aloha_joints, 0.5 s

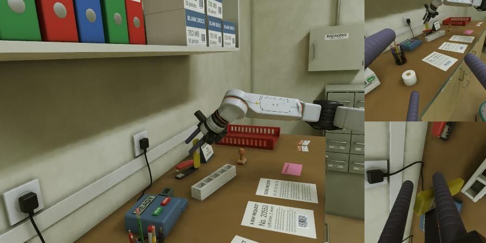R joints 137 93 54 98 25 89 60, 592 -741 989, 47 -55 -69, -88 -31 -35, 36. L joints 126 34 30 81 68 -88 94, 664 86 1072, -9 -99 -7, -99 9 10, 116. Torso joints 626. Camera 885 163 1311, -27 -94 -23, -95 29 -6
[2.208, 0.598, 0.525, 1.422, 1.195, -1.532, 1.647, 1.00, 2.399, 1.615, 0.951, 1.706, 0.444, 1.559, 1.039, 0.31, 0.626]

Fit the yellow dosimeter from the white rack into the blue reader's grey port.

[2.210, 0.599, 0.525, 1.425, 1.195, -1.531, 1.645, 1.00, 2.230, 1.330, 0.936, 1.469, 0.762, 1.219, 1.118, 0.23, 0.626]
